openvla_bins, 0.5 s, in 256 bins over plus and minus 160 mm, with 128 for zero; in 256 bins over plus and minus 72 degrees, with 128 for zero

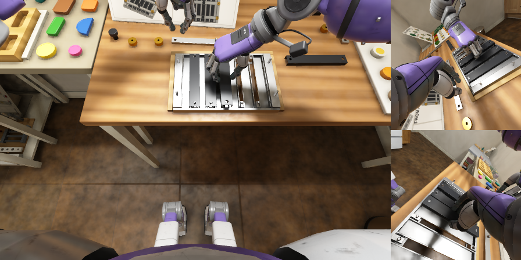R 82 -149 486, 0 35 94, -100 0 0, 25, tips 15 26 124, 24 66 125, 7 66 125, -10 42 56. L -47 -276 471, 0 36 93, -100 -3 2, 12, tips 15 -34 124, 24 -60 125, 6 -60 125, -10 -40 66. Base. Head 0 69. Camera 436, 0 -36 -93

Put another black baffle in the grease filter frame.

128 130 133 128 128 128 27 128 128 128 128 128 128 128 128 128 128 128 128 128 128 128 128 128 128 32 128 128 128 128 128 128 128 128 128 128 128 128 128 128 128 128 128
